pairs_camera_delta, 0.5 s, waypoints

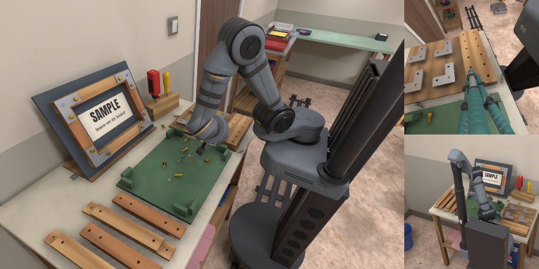R 89 -4 885, 31 8 95, 94 -19 -29, 11. Base. Camera 582, 7 -78 -62

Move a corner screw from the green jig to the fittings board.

position x=+0 y=+0 z=+1 rotation rx=-0.1 ry=+0.0 rz=+0.0 grip=+15
